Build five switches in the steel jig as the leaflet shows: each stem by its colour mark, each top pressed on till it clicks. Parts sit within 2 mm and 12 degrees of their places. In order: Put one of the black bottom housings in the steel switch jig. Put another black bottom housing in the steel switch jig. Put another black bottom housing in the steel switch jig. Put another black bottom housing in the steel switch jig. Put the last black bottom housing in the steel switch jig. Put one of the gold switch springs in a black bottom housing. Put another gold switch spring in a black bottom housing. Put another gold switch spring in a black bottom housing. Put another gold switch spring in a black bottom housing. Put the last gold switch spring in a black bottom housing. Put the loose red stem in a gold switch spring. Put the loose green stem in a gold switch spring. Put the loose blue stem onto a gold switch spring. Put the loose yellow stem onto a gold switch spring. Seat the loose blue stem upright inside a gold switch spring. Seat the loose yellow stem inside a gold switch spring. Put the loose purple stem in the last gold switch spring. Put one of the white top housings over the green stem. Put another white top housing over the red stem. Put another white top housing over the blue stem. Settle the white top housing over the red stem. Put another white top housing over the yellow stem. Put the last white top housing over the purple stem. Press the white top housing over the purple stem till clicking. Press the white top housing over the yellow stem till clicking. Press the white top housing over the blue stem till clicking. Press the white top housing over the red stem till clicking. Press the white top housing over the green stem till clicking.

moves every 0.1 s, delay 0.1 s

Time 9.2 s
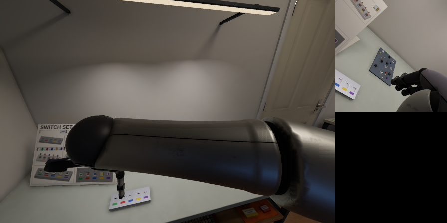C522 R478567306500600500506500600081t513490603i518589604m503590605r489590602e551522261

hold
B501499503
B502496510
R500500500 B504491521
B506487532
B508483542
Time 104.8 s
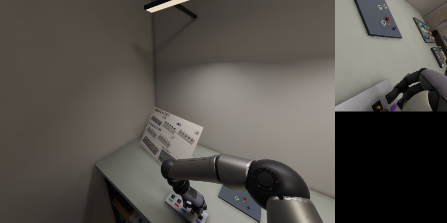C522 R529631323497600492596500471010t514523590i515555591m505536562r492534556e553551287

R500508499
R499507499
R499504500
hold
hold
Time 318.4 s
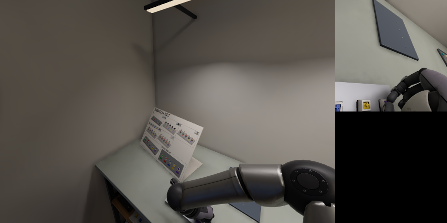C522 R535634318499600507599500515000t515533588i516547590m506537557r492534551e564546283

R500502500m500501498r500501498
Rt501509496i500491495m500500499r500500499
R500500500t500503499i500497499r500500501
R500498500t500499500i500501500m500499501
R500495500t500497500i500503500m500500501
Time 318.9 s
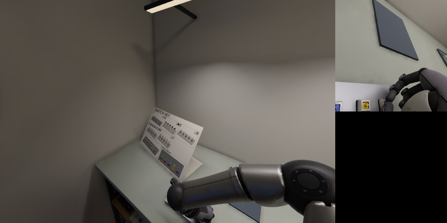C522 R535634318499600506599500515000t515533589i517547590m506537556r492535550e564546282

R500493500t500496500i499504500
R499491500t500495501i499505501m500500502r500499501
R499492499t500496501i498504501m500500504r500499503
Rt500497501m500500504r500499503
R499497499t500498501m500500503r500500503
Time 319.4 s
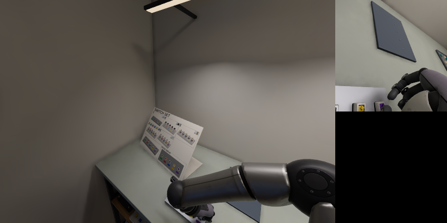C522 R535631318499600506599500515005t515527589i516552591m506536559r492534553e565544281

Rt500498501m500500502r500500502
R499499500
Ri499501500
Rt500501500i499500500
R498500501t500505500i500496501
R495499503
R489500506i501495500e494505505
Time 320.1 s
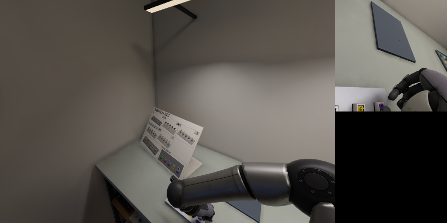C522 R535631318499600506599500515004t515528590i515552592m506536562r492534555e564544281

R484500510t500502499i501496498
R483501511t502512493i503487492m500500498r500500499
R486501510t500501499i500496499m500500501r500500501
R490503506t501510494i502490494m500500499r500500499
R495504503t499497502i499505503m500500502r500500501
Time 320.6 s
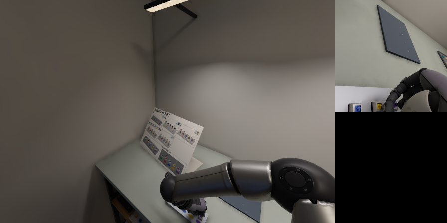C522 R529631322499600506599500515000t515533588i516543589m506536561r492534555e560546284

R498505501
R500506500
R500509499
R499512499
R499514499
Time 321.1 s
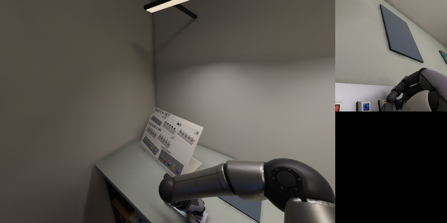C522 R529634323499600506599500515000t514531590i516548591m506536563r492534556e558547285

R499517499t500499501
R500517500t501501501i500500501m500500499
Rt501508497i501493498m500500498r500500498
R500511500t503518491i503485493m500500497e502507504
R500502500t505525483i505478485r500500497e504503501
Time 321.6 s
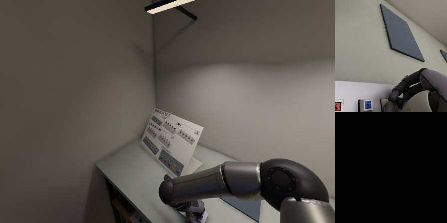C521 R529635324500600508599499515000t515532587i516548588m506536562r492534555e557548287

R500499500t506526482i506476483m500500497
Rt505526480i506476481m500500497r500500498
R500501500t505525481i506477482r500500498
Rt504521484i505479484m500500497r500500498
Rt503518487i504482487r500500498
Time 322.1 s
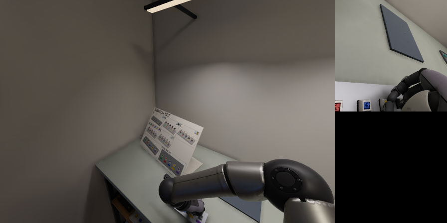C522 R529634323499600507599500515000t515534589i516548590m506536557r492534551e559548286

Rt502514491i503486491m500500497r500500498
Rt502510494i502490494r500500498
R500501500t501505497i501495497m500500499r500500499
R500499500t501500500i499500500m500500501r500500501
R500496500t500499500i499502500m500500502
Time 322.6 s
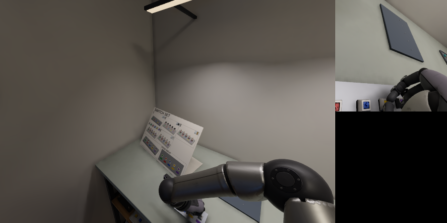C522 R529634323499600506599500515000t514533589i516547590m506536554r492534549e559548286

R500494500t500497500i499503500
R499492500t500496500i499505500
R499492500t500493501i499504501m500500503r500500503
R499493499m500500504r500500504
Rm500500505r500500504
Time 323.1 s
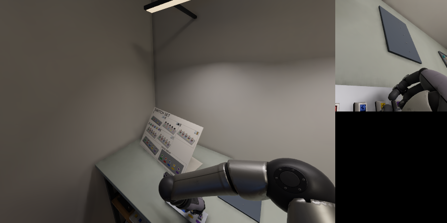C522 R529632323499600506599500515004t514528590i515552591m506536558r492534552e559547284

Ri500501501
hold
Ri500501500r500500501
Rm499500501
R499500500t500505500i500495500
R496499502t500505500
R493499505
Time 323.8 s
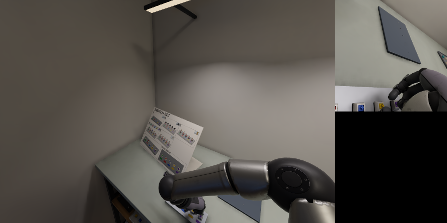C522 R529631323499600506599500515004t514528590i515552592m505536562r492534555e559546284

R487500509t500498500i500499499
R484501511t501507496i502491495m500500499r500500499
R485502510t500501500i500499500m500501500r500500501
R488502507t502508496i502491496m500500499r500500499
R493503504t503516490i503485490m500500498r500500497
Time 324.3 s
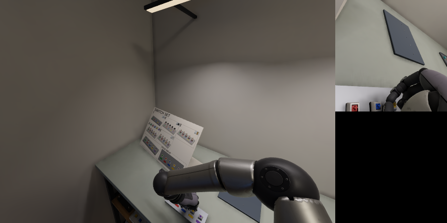C522 R523631327499600506599500515000t515533589i516546590m505536562r492534555e554548286

R497504501t500498502i499503502m500500501r500499500
R499506500r500500501
R500507500i499505502e501507503
R499510500
R499513499
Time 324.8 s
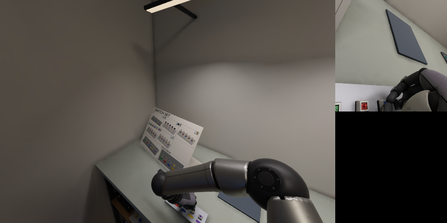C522 R522633328499600506599500515000t515532590i516546590m505537562r492534555e552550287

R499517499i499503503
R500519499i499504504
Rt500500501i499503504
R500516500t500502501i499501504m500500499r500500499
R500508500i499501504m500500498
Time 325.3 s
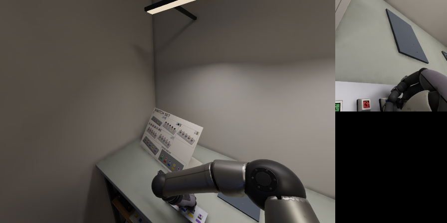C521 R522635329499600508599500515000t515532587i517545586m505537563r492534555e552551289

R500501500r500500498
R500500500
Rm500500499
hold
Rt500502500
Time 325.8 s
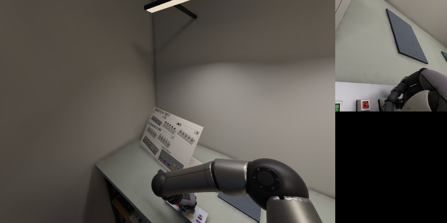C522 R522634328499600507599500515000t515533589i516545588m505537560r492534553e552550287

Ri500500502
Rm500500499
hold
R500501500t500499500i499503502m500500501
R500499500t500495501i498507503r500500502
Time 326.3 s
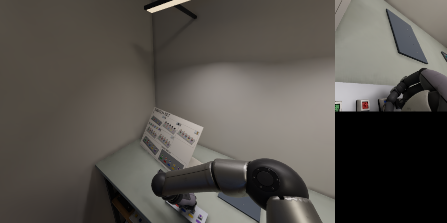C522 R522634328499600507599500515000t514533589i516545588m505537559r492534553e552550288

R499496500t500492501i498509503m500500502
R499493499i498508503m500500502r500500502
R499492499i499506502e504498499
R500492499i500502501
hold
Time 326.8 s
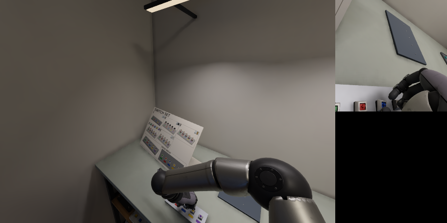C522 R522632328499600506599500515008t514526590i515554592m505537562r492534555e553549287

Ri500499500
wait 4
R499500500
hold
hold
hold
Rt500503501i500495500
Rt500504501
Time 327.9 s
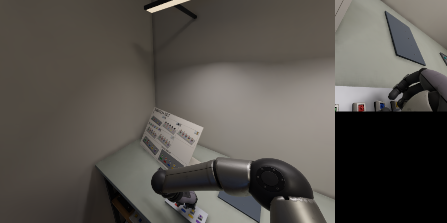C522 R522631328499600506599500515008t514525590i515554592m505537562r492534555e553549287

Rt500504500i501495499
hold
Rt500502500
Rt501505496i501492496m500500499r500500499
Rt500501500i500499500m500500501r500499500
Rt501508495i501492496m500500499r500500499
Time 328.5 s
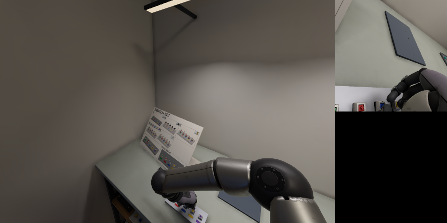C522 R522631328499600506599500515000t515531590i516547591m505537562r492534555e553549287

R500500499t499499502i499504502m500500501r500500501
R500503499t500498502
R500505499i499504502
R499507499
R499507499
